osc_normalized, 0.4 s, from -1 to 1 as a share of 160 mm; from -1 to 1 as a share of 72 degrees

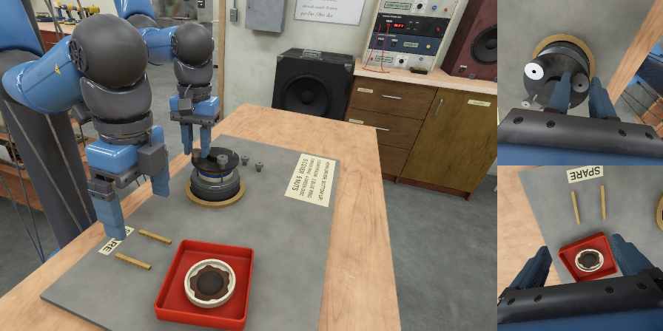R 451 -386 1005, 0 0 -100, 16 99 0, 94. L 457 -151 986, 0 0 -100, -100 2 0, 30. Base. Camera 655 -673 1287, -12 84 -52, 98 18 7

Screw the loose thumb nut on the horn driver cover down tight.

[0.000, 0.000, 0.000, 0.000, 0.000, 0.000, -1.00, 0.000, 0.001, 0.001, 0.000, 0.002, 0.450, 0.99, 0.000, 0.000, 0.000]
